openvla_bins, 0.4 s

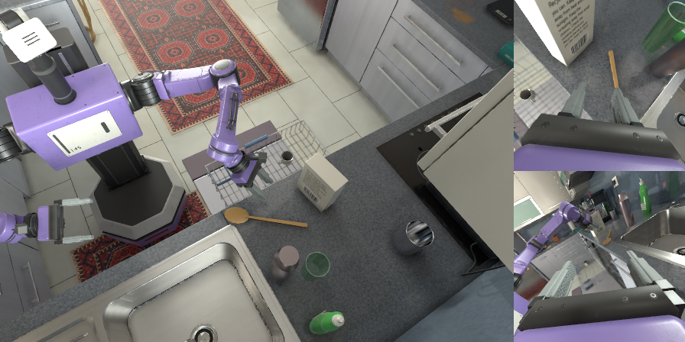R -488 139 936, 98 -9 18, 13 97 -19, 94. L 25 54 1039, 58 58 57, -38 81 -44, 48. Camera 1318, 5 -46 -89

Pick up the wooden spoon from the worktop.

128 128 128 128 128 128 255 95 163 125 130 112 98 122
